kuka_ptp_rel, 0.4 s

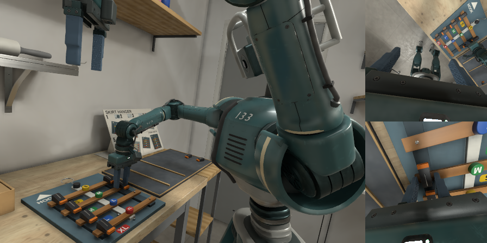R joints 89 52 -104 107 -95 77 -90, 438 -234 47, 1 -1 -100, 57 82 0, 35. L joints 147 11 -129 62 -32 102 -144, 467 112 455, 0 0 -100, 0 -100 0, 110. Torso joints 459. Base. Camera 317 542 425, -11 -98 -15, -99 9 13

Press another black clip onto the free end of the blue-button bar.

R: PTP_REL {A1 3.76, A2 5.10, A3 2.15, A4 4.04, A5 3.06, A6 4.48, A7 2.56}
L: PTP_REL {A1 0.08, A2 -0.08, A3 0.04, A4 0.06, A5 0.04, A6 0.00, A7 0.12}
